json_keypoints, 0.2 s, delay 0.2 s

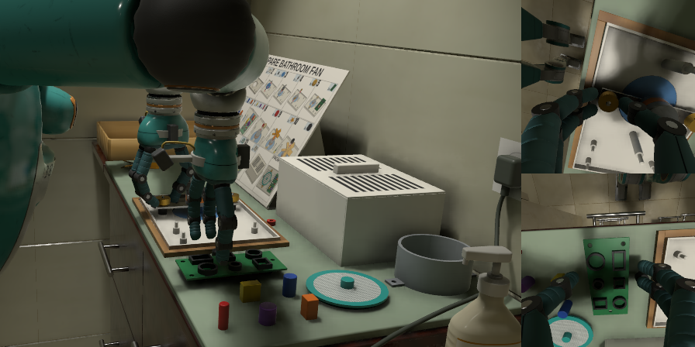R 355 -225 65, 0 0 -100, -1 100 0, 73, tips 0 -46 145, 12 45 147, -12 45 147. L 341 33 52, 0 0 -100, 98 22 0, 25, tips 0 22 146, 12 -21 147, -12 -21 146. Base. Camera 128 -963 362, 36 90 -25, 93 -35 6
{"right": {"points": [354.8, -225.6, 184.5, 355.6, -272.0, 64.4, 354.8, -178.5, 64.7], "thumb": [0.0, -45.8, 145.4], "index": [11.5, 44.7, 146.7], "middle": [-11.5, 44.8, 146.7]}, "left": {"points": [340.3, 32.5, 171.5, 362.9, 37.7, 51.7, 318.8, 27.7, 51.4], "thumb": [0.0, 21.8, 145.8], "index": [11.5, -20.5, 146.8], "middle": [-11.5, -20.6, 146.5]}, "base": [0.0, 0.0, 0.000]}

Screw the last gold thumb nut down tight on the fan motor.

{"right": {"points": [354.7, -225.5, 184.7, 355.5, -272.1, 64.5, 354.7, -178.0, 64.8], "thumb": [0.0, -46.1, 145.4], "index": [11.5, 45.1, 146.7], "middle": [-11.5, 45.2, 146.7]}, "left": {"points": [340.7, 33.1, 171.6, 352.9, 51.9, 51.6, 328.9, 13.4, 51.7], "thumb": [0.0, 21.9, 145.8], "middle": [-11.5, -20.2, 146.4]}}
